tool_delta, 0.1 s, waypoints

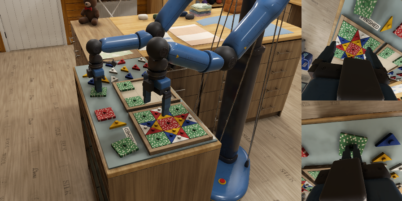R -254 697 1196, 0 100 1, -46 -1 89, 12. L 28 558 842, 0 100 0, -63 0 78, 94. Base. Camera 1610, 1 54 84, 100 -2 0

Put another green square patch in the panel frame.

R500500485501500500488 L500500500 B500500500
